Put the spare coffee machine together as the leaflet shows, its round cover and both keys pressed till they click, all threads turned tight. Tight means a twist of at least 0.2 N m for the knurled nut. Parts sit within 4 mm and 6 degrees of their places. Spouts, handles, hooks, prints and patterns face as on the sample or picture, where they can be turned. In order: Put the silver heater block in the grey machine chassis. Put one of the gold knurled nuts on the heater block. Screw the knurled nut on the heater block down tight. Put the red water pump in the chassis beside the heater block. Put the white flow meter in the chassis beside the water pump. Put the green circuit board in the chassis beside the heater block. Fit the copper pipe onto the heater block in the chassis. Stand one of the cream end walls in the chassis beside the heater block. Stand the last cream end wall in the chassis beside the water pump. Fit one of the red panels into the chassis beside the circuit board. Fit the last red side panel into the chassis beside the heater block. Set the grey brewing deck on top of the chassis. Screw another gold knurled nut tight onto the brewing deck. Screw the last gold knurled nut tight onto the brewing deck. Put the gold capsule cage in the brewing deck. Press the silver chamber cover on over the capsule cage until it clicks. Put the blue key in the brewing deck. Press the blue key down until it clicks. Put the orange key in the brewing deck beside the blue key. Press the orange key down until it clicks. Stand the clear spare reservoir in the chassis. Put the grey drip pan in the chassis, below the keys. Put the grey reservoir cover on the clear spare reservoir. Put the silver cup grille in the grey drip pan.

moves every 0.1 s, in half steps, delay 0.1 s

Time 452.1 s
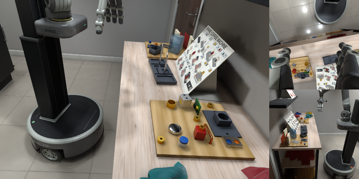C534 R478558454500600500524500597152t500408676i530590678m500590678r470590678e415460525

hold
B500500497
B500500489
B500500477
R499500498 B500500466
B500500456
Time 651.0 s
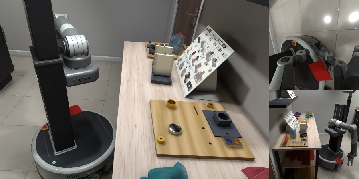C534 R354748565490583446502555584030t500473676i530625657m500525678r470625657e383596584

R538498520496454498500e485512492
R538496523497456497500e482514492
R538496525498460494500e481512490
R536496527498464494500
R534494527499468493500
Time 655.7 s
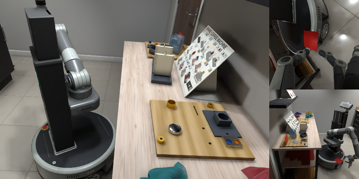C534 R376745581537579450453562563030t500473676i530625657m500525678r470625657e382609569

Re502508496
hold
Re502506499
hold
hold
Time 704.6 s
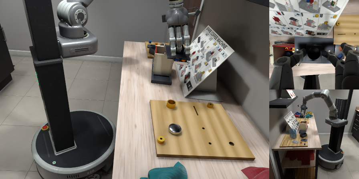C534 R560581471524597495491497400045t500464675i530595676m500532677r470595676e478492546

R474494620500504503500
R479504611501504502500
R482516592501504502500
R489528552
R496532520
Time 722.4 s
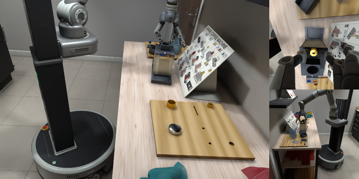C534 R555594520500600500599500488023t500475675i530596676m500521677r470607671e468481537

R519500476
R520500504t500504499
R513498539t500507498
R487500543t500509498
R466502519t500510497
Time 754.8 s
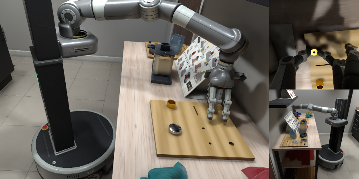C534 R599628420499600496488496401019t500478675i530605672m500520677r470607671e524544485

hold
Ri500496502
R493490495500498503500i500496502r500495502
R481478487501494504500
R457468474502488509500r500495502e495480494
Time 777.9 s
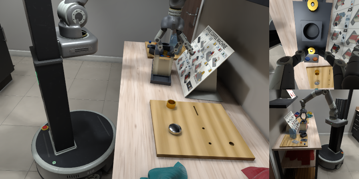C534 R553594487499600500599501486032t500468677i530624657m500523678r470623659e475481528

R466500519t500508498m500501500
R468500475t500503499
R487500451t500501500
R515502456t500499500
R537500484m500493498
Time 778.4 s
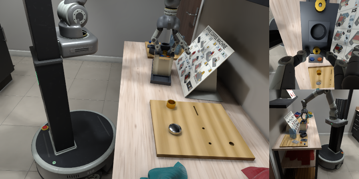C534 R548594485500600500599500487030t500475676i530624657m500528679r470623659e470478526

R534500521e521518521
R518500548t500504499
R488500545t500507499m500501501
R465500517t500508499
R468498475t500503499
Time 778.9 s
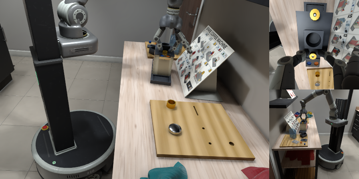C534 R551594491500600500599500487027t500473676i530624657m500523678r470623658e473480530

R486498454t500501500
R506502471t500499500m500495498
R518500503m500492497
R516500513m500494498
Rm500498499
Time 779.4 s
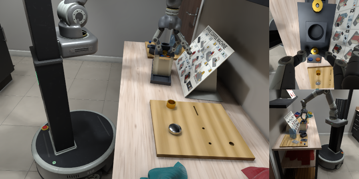C534 R550594487500600500599500486026t500474676i530624657m500524678r470623658e472479527

Rm500500501
Rm500501501
R500500503
hold
hold
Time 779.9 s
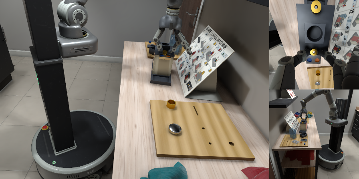C534 R551594487500600500599500486026t500474676i530624657m500523678r470623658e473480528

hold
R511500485
R520502480
R519502510
R513502542t500504499
R488502545t500507499
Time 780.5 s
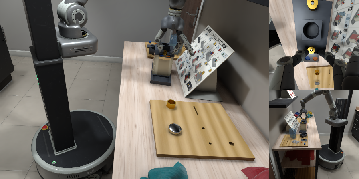C534 R553594486499600500599501486032t500468677i530624657m500523678r470623658e475481527

R466502519t500508498e464484504
R466498476t500503499e479488491
R487498451t500501500e506496482
R516502454e528510489
R537502481t500499500m500494498
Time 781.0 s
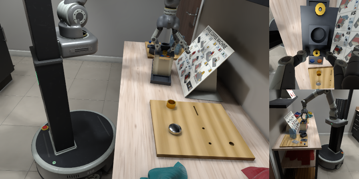C534 R548594487500600500599500487031t500475675i530624657m500529680r470623658e471479527

R534500524
R519500550t500505499
R488500545t500507498m500501500
R465500517t500509498
R468498475t500504499
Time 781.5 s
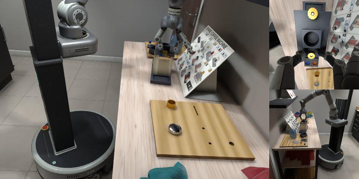C534 R552594491500600500599500486028t500472676i530624657m500523678r470623658e473481529

R487498451t500501500
R516502457t500499500
R537502484m500494499
R534500524
R519500550499498498500e497506527
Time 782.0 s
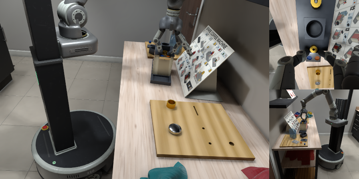C534 R551594484499600500599501486031t500470677i530624657m500524678r470623658e475481526

R488500545t500507499e474494519
R465500517t500508499m500501500e464482502
R468498475t500504500e480484486
R487498451t500501500e506496479
R516502457t500499500m500496499
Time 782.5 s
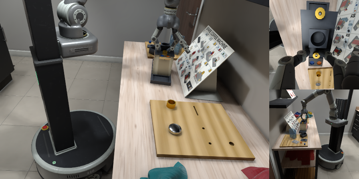C534 R548594489501600500599499487029t500475676i530624657m500527679r470623658e470479528

R537502484m500493499
R534500524m500497500
R519500550
R488500545t500507498m500501500
R465500517t500508498
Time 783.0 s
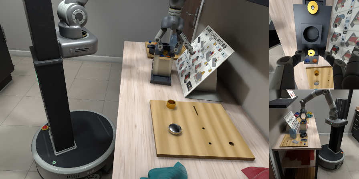C534 R553594489500600500599500487032t500468677i530624657m500523678r470623658e474481529

R468500475t500504499
R488500450t500501500
R516502457m500496499
R535500486m500494498
R534500524t500499500e523518520
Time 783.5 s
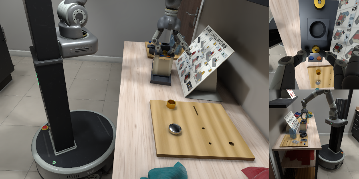C534 R550594484500600500599500487027t500475676i530624657m500525678r470623658e472479526

R519500550t500504499m500499500e499508527
R490500543t500507499m500501501e476492515
R466500516t500508498e465482499
R466498476t500504499e480486486
R487498451t500501500
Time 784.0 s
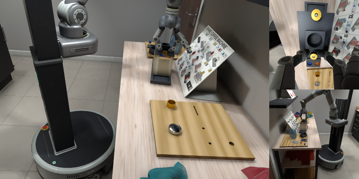C534 R550594491500600499599500487027t500474676i530624657m500524678r470623658e471479529

R516502457t500499500
R535502483m500493498
R534500524m500497499
R519500550
R490500543t500507499m500501500
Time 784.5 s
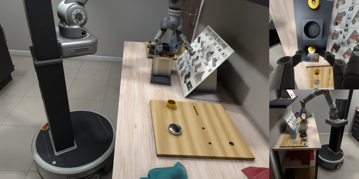C534 R553594486499600500599501487032t500468677i530624657m500523678r470623658e475481528

R465500517t500508498
R466498476t500504499
R487498451t500501500
R516502457m500496499
R537502484m500493499
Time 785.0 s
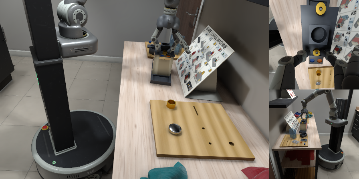C534 R548594486501600500599499487031t500475675i530624657m500529679r470623658e470478527

R534500524e523520520
R519500550m500499500
R490502543t500507498m500501500
R466500516t500508498
R466498476t500503499
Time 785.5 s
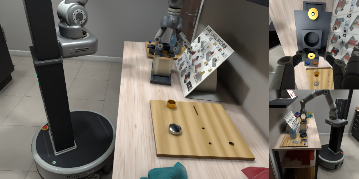C534 R552594491500600500599500487028t500472676i530624657m500523678r470623658e473481530

R484498453
R506502471t500499500m500496499
R518502503m500493498
R516500515m500494499r500502498
Rm500498500
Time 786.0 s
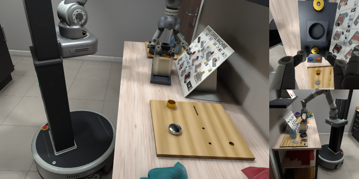C534 R550594486500600500599500487027t500474676i530624657m500525678r470623658e472480527

Rm500500501
Rm500501500
Rm500501500
hold
hold
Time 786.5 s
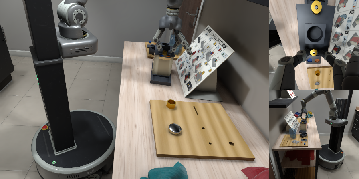C534 R551594487500600500599500487026t500474676i530624657m500523678r470623659e472480528

hold
R511500485
R520500477
R519500507t500501500
R511500541
R488502545t500507499e476494518
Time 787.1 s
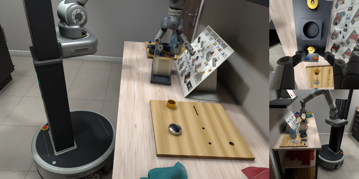C534 R553594485499600500599500487032t500468677i530624657m500524678r470623659e475481527

R466504519t500509498e468484506
R466500476t500504499e481486487
R485498449t500501500e504496480
R516500457t500499500
R537500484m500494498
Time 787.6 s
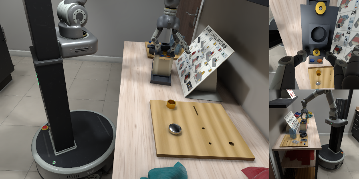C534 R548594486501600500599499488031t500475676i530624657m500529679r470623659e471479527

R534500521
R519500547
R488500545t500507499
R466500519t500509499m500501501
R468500475t500504499
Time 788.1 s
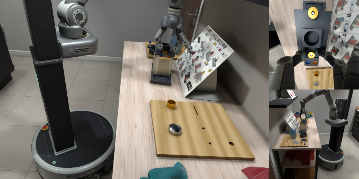C534 R552594491500600500599500487029t500471676i530624657m500523677r470623659e473481529

R487500451t500501500
R516502457t500499500
R537500484m500494498
R534500521
R518500548e498508525
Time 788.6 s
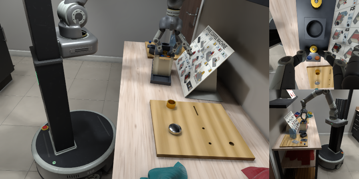C534 R551594484500600500599500487030t500470677i530624657m500523678r470623659e474481526

R488500545t500507498m500501500e477494520
R466502519t500509498e466482503
R468500475t500504499e481486487
R488498450t500501500
R516502457t500499500
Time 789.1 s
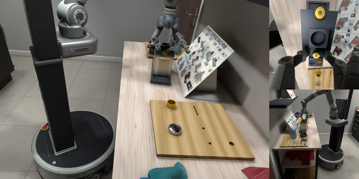C534 R548594489501600500599499487029t500475676i530624657m500527679r470623659e470479528

R537502484m500494499
R534500521
R518500548
R488500545t500507499m500501501
R466500519t500509498m500501500
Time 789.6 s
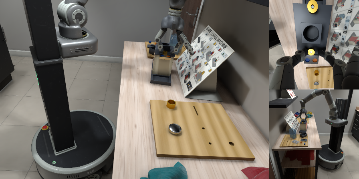C534 R553594488499600500599501487032t500468677i530624657m500523678r470623659e474481529

R468498475t500504499
R485498452502498499500t500501500
R506502471500490497500
R517504504499480493500m500493499
R516502515499474493500m500497500
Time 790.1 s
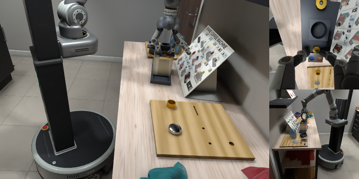C534 R549594485502600500600498491028t500475676i530624657m500526678r470623659e470478526

R507502508500472497500m500499500
R502504499500472500500e500498494
R502504499500476500500
R503504500500486500500
R502504499
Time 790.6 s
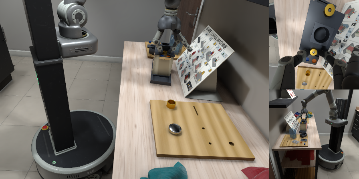C534 R551595487504600501599496516026t500474676i530624657m500523678r470623659e470477523

hold
hold
Rt500499500
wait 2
Rm500495500r500502498
hold
Rm500495500
Rm500495500
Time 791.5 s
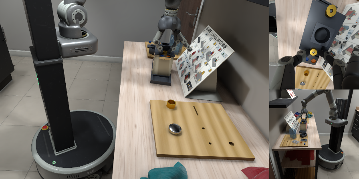C534 R551595487504600501598496518023t500474675i530624657m500520678r470623659e470477523

Rt500505499m500491497r500502498
Rt500519493i500497503m500472486r500499501
Rt500532486i500493506m500456473r500495504
Rt500534483i500491508m500452468r500492506
Rt500534483i500492507m500452468r500491507
Ri500492506m500451468r500492506
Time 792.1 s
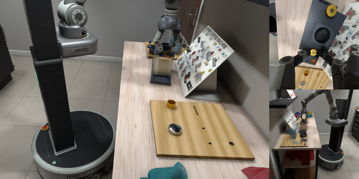C534 R551595487504600501598496518017t500477675i530618663m500517677r470616664e470477523

Ri500493505r500492505
Ri500495504r500494504
Ri500494504r500495503
Ri500496502r500494504
hold
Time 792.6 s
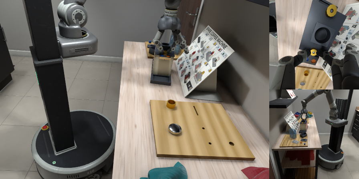C534 R551595487504600501598496518017t500477674i530607671m500517677r470606671e470477523

R502502499499508498500
R502502499499520498500i500505497r500499500
R502502499500530500500
R502502499502534499500
R500502500502534499500r500498501
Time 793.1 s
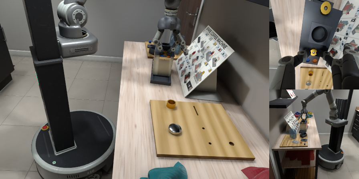C534 R551595487504600500600496502017t500477674i530605672m500517677r470602673e470478525

R500502500500534500500r500496502
R502502499500536500500
R500502500500536500500
R500502500500528500500
Ri500501499r500498501
